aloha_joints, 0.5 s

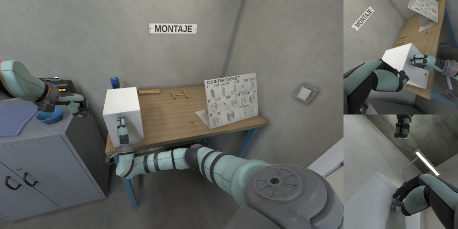R joints 48 24 -67 74 -40 -113 152, 595 -141 180, 95 -32 3, -6 -9 99, 7, tips 13 28 104, 20 47 105, 5 49 105. L joints 129 33 -129 76 -23 34 141, 559 -15 280, 1 -2 -100, -56 83 -2, 0, tips 29 -54 86, 18 -35 53, 4 -34 54. Torso joints 319. Base. Head -35 35. Camera 94 -51 583, 64 -47 -61, -57 -82 3
[2.253, 0.570, -2.244, 1.335, -0.407, 0.592, 2.454, 0.00, 0.029, -0.054, 0.086, 0.018, -0.035, 0.053, 0.004, -0.034, 0.054, 0.838, 0.423, -1.172, 1.295, -0.702, -1.966, 2.651, 0.09, 0.013, 0.028, 0.104, 0.020, 0.047, 0.105, 0.005, 0.049, 0.105, 0.319, 0.000, 0.000, 0.000, -0.614, 0.612]

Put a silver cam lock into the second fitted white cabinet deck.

[2.253, 0.569, -2.243, 1.334, -0.407, 0.592, 2.454, 0.00, 0.029, -0.054, 0.086, 0.018, -0.035, 0.054, 0.005, -0.034, 0.053, 0.840, 0.423, -1.172, 1.292, -0.702, -1.964, 2.652, 0.25, 0.013, 0.019, 0.104, 0.021, 0.055, 0.106, 0.005, 0.057, 0.105, 0.319, 0.000, 0.000, 0.000, -0.612, 0.613]
